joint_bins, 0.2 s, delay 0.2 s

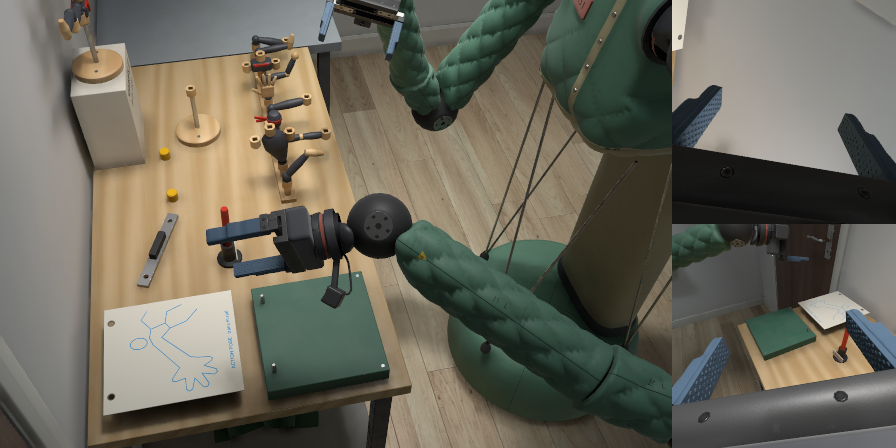R joints 22 6 -7 141 59 -87 157, 586 -27 347, 43 87 -24, 90 -39 19, 110. L joints 38 59 -33 118 20 -46 -25, 859 367 312, 97 -14 -20, 23 23 95, 110. Torso joints 679. Base. Camera 856 989 1071, -15 -64 -75, -98 22 1

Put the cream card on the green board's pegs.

128 128 128 128 128 128 128 255 139 128 115 125 139 107 123 255 128 128 128 128
